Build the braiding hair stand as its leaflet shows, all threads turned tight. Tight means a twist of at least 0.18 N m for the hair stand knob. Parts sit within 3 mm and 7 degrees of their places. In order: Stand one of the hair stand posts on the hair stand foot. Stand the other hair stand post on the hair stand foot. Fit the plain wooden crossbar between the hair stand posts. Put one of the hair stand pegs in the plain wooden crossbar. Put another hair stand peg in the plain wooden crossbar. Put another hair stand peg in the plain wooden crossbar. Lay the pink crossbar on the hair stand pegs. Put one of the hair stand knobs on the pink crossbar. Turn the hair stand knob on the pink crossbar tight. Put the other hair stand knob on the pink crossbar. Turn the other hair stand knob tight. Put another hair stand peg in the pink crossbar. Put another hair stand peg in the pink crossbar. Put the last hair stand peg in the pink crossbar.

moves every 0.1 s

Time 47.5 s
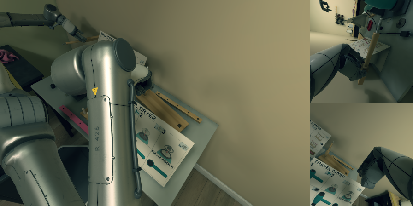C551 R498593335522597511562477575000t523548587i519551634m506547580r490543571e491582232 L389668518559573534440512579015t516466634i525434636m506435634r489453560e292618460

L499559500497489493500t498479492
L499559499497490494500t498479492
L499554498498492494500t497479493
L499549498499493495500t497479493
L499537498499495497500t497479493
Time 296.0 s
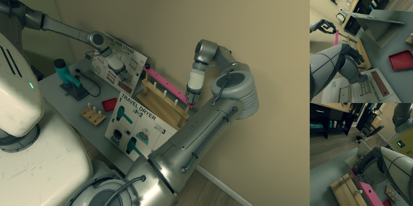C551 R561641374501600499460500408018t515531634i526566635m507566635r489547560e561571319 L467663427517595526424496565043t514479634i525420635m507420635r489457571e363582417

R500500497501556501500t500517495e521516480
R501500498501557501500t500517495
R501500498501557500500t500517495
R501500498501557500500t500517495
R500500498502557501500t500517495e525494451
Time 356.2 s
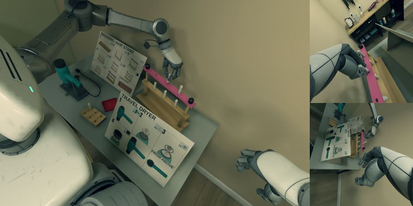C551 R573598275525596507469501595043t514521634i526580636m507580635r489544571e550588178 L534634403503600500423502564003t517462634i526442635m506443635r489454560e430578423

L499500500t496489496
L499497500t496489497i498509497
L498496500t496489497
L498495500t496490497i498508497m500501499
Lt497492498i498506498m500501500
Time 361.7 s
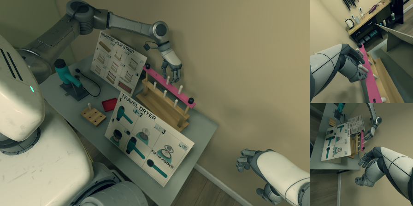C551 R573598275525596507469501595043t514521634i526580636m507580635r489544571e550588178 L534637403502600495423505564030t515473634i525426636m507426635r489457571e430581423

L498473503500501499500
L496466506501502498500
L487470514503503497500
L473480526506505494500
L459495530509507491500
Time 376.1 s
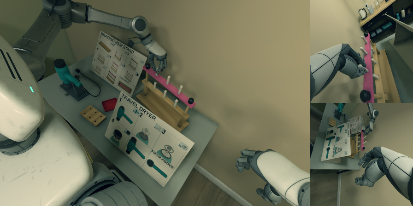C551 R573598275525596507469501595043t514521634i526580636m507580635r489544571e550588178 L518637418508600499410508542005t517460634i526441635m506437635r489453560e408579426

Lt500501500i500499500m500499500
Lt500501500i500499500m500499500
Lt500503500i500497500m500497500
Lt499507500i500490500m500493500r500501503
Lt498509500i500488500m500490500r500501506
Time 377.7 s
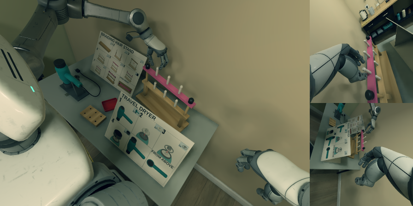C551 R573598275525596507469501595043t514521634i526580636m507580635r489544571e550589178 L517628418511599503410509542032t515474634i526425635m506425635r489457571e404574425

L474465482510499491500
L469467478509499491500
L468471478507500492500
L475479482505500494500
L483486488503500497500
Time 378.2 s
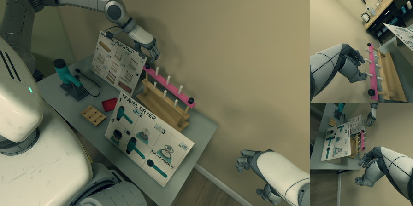C551 R572598275525596507469501595043t514521634i526580636m507580635r489544571e550588178 L504612408525595518411515543032t515474634i526425635m506425635r489457571e385563420

L491493493501500499500
L495497497
L498499499500500500500
hold
hold
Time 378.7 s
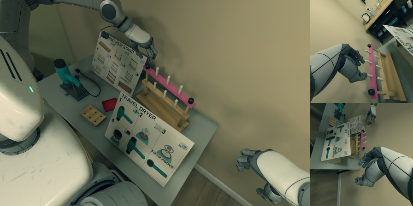C551 R573598275525596507469501595043t514521634i526580636m507580635r489544571e550588178 L502610406526595520411515543032t515474634i526425635m506425635r489457571e383562419

hold
hold
hold
hold
hold
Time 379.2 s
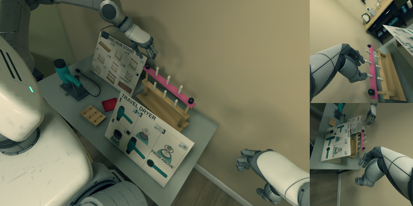C551 R573598275525596507469501595043t514521634i526580636m507580635r489544571e550588178 L502610406526595520411515543032t515474634i526425635m506425635r489457571e383562419

done
